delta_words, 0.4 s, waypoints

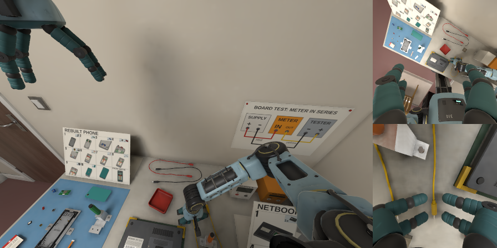R 28 706 196, 0 100 0, -98 0 -21, 22, tips 19 -19 109, 19 19 109, -19 19 109, -19 -19 109. L -255 78 266, 0 100 0, 94 0 34, 112, tips 19 66 131, 19 -66 131, -19 -66 131, -19 66 131. Base. Camera 1542, 0 61 79, 100 0 0

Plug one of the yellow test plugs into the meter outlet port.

R right 3 down 28 near 2 tipaway 0t500500500i500500500m500500500r500500500 L right 0 B500500500
